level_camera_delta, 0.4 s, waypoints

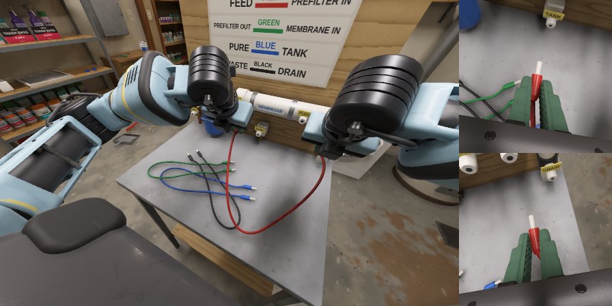R 230 251 283, 28 82 49, 87 0 -49, 11. L 23 255 378, 28 82 51, 88 0 -48, 11. Base. Head 27 43. Camera 443, 0 68 73, 100 0 0

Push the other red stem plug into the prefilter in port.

R500497499500500500489 L501499501500500500489
